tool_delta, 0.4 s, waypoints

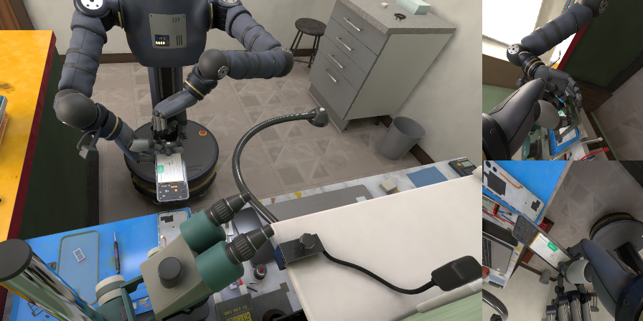R -115 535 489, 96 14 25, -15 99 0, 3, tips 20 55 118, 22 71 129, 5 75 126, -9 78 116, -30 64 111. L -116 518 508, 3 91 -41, 96 8 27, 20, tips 17 -23 126, 21 -73 126, 6 -43 74, -10 -40 66, -21 -39 60. Camera 1427, 11 74 66, 99 -14 0

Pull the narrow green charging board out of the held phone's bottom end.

R551547441502504488497t500517489i499477494m499500499r501501500l500500500 L508655532496467496485t500495499i500505499m500500500r500500499l500500500
